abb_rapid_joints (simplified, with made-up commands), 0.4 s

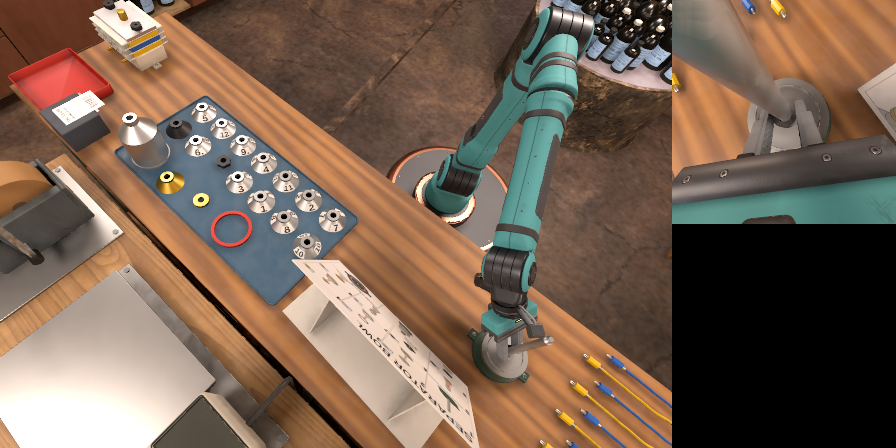R joints -41 -1 111 39 44 115, 508 520 61, 7 64 -76, 99 -11 0, 28. Base. Camera 960 377 874, -31 -35 -88, -84 53 8
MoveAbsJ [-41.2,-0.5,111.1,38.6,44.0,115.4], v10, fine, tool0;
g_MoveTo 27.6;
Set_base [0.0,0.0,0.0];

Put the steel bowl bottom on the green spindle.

MoveAbsJ [-41.2,-0.5,111.1,38.7,44.2,115.4], v10, fine, tool0;
g_MoveTo 49.6;
Set_base [-0.1,-0.1,0.0];
